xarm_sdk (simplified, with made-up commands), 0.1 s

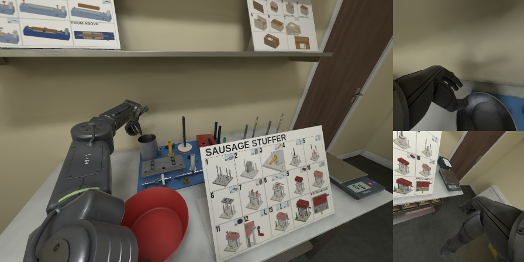R 492 -269 279, 0 0 -100, 100 0 0, 81, tips 13 -10 103, 18 89 104, 3 90 105, -11 90 102, -24 88 86. L 400 793 160, 23 -11 -97, 20 -97 16, 28, tips 12 -19 105, 18 -59 105, 3 -60 105, -10 -60 102, -23 -62 92. Base. Head 43 29. Camera 120 63 562, 64 59 -48, 68 -74 0
right.set_servo_cartesian([492.5, -269.2, 279.3, -179.8, 0.0, 90.1])
right.set_gripper_position(850)
right.move_thumb(12.6, -10.4, 103.3)
right.move_index(17.7, 89.0, 104.3)
right.move_middle(3.3, 89.6, 105.3)
right.move_ring(-10.5, 89.9, 102.2)
right.move_little(-23.7, 87.8, 85.8)
left.set_servo_cartesian([399.6, 792.5, 160.2, 170.9, -11.9, 13.5])
left.set_gripper_position(294)
left.move_thumb(12.5, -19.1, 104.6)
left.move_index(17.6, -59.4, 105.3)
left.move_middle(3.5, -59.8, 105.4)
left.move_ring(-10.4, -60.4, 102.2)
left.move_little(-23.1, -61.7, 91.6)
base.move(0.0, 0.0, 0.0)
head.move(42.7, 28.8)

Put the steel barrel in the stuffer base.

right.set_servo_cartesian([492.5, -269.1, 279.4, -179.8, -0.1, 90.1])
left.set_servo_cartesian([399.9, 790.9, 146.9, 170.9, -11.9, 13.5])
left.set_gripper_position(296)
left.move_thumb(12.6, -18.8, 104.7)
left.move_index(17.6, -59.5, 105.3)
left.move_middle(3.5, -60.0, 105.4)
left.move_ring(-10.5, -60.8, 102.3)
left.move_little(-23.0, -62.4, 91.3)
